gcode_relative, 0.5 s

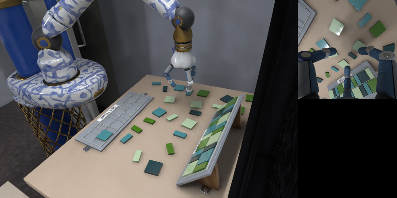R 565 172 101, -1 0 -100, 97 26 -1, 61, tips 0 -38 140, 33 19 140, -33 19 140. Base. Camera 865 -470 523, -50 67 -55, 84 53 -12

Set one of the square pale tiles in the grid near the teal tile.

G91 G1 X35.3 Y21.6 Z-64.1 A0.4 B-0.2 C0.5 S60.5
